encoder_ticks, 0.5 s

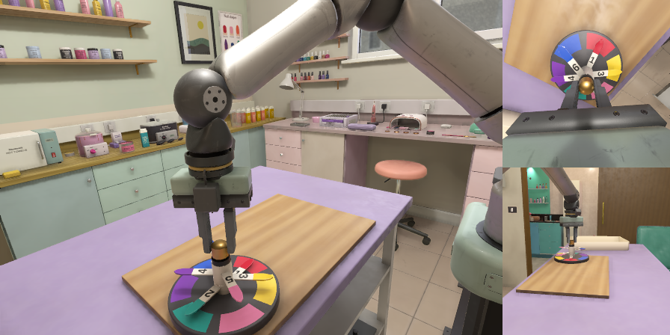R joints -101 -44 -126 94 -39 62 130, 439 -374 110, 0 0 -100, -59 81 0, 27. Torso joints 514. Camera 673 -68 351, -69 -66 -30, -68 73 -6
901,1551,610,3121,1603,2758,3522,27,514

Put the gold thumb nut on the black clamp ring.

883,1566,578,3119,1630,2747,3705,17,514
